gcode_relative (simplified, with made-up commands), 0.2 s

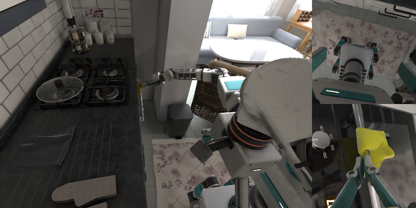R 513 -920 757, 72 -34 -61, -64 0 -77, 2. L 419 -13 1151, 0 0 -100, 0 -100 0, 144. Camera 601 115 1529, -14 -71 -69, -99 14 6

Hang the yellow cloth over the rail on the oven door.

T1 G91 G1 X-1.5 Y-0.2 Z-16.8 A0.0 B0.0 C0.0 S0.0
